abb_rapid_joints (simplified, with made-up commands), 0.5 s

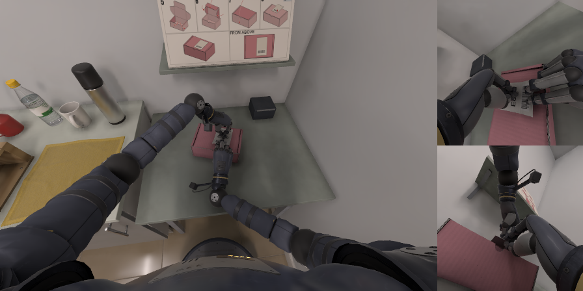R joints 11 7 -57 76 76 70 -65, 543 -32 101, 95 -13 -30, 29 -6 96, 0, tips 15 40 124, 24 50 126, 6 51 125, -10 43 56, -22 42 51. L joints 52 7 -52 62 64 -65 -38, 597 -47 97, 0 0 -100, -27 96 0, 0, tips 16 -47 122, 26 -47 124, 6 -48 124, -10 -43 57, -22 -42 51. Torso joints 769. Base. Head -3 54. Camera 123 -4 671, 59 -3 -81, -5 -100 0
T_ROB_R: MoveAbsJ [11.2,7.3,-57.2,76.4,76.4,69.6,-65.5], v10, fine, tool0;
T_ROB_R: g_MoveTo 0.0;
T_ROB_R: Set_thumb [14.7,39.7,123.9];
T_ROB_R: Set_index [24.0,50.1,125.7];
T_ROB_R: Set_middle [5.8,50.7,124.8];
T_ROB_R: Set_ring [-10.1,42.9,55.7];
T_ROB_R: Set_little [-22.1,41.9,51.0];
T_ROB_L: MoveAbsJ [52.3,6.6,-52.5,62.2,64.1,-65.1,-37.7], v10, fine, tool0;
T_ROB_L: g_MoveTo 0.0;
T_ROB_L: Set_thumb [16.1,-47.4,122.3];
T_ROB_L: Set_index [26.1,-46.8,124.3];
T_ROB_L: Set_middle [6.4,-48.5,124.0];
T_ROB_L: Set_ring [-9.9,-42.8,56.8];
T_ROB_L: Set_little [-21.8,-41.7,51.5];
Set_torso [769.4];
Set_base [0.0,0.0,0.0];
Set_head [-3.0,54.0];

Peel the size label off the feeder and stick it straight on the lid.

T_ROB_R: MoveAbsJ [11.3,7.2,-57.2,76.2,76.4,69.5,-65.5], v10, fine, tool0;
T_ROB_R: Set_thumb [16.3,52.9,119.3];
T_ROB_R: Set_index [22.6,45.5,124.1];
T_ROB_R: Set_middle [5.3,44.8,121.8];
T_ROB_R: Set_ring [-10.2,43.1,55.5];
T_ROB_R: Set_little [-21.7,41.9,51.1];
T_ROB_L: MoveAbsJ [51.8,6.1,-52.5,60.6,64.2,-64.2,-39.0], v20, fine, tool0;
T_ROB_L: Set_thumb [16.3,-45.5,121.5];
T_ROB_L: Set_index [23.9,-48.5,125.1];
T_ROB_L: Set_middle [4.8,-48.9,124.5];
T_ROB_L: Set_ring [-10.5,-44.1,54.2];
T_ROB_L: Set_little [-21.9,-42.6,49.7];
Set_base [0.1,0.0,0.0];
Set_head [-3.1,54.1];
